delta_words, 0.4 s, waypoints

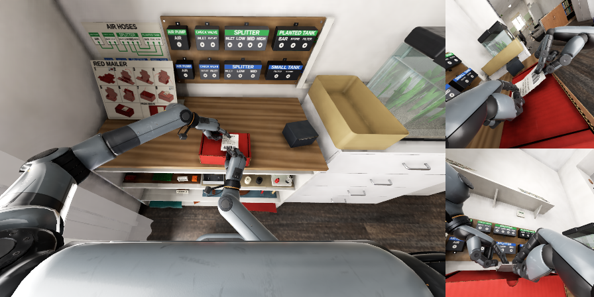R 30 527 360, -16 30 94, 48 -81 34, 0, tips 16 38 124, 24 48 124, 6 44 67, -13 42 60. L -37 555 447, 18 98 4, -96 19 -20, 0, tips 35 -78 95, 30 -116 118, 6 -40 65, -13 -38 60. Base. Head 0 55. Camera 1425, 0 82 57, 100 0 0

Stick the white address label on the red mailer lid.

R right 1 tipaway 0t503508498i500499499m500500499r500500499 L left 1 down 8 tipleft 1t500500500i499508503m500500500r500500500 B500500500
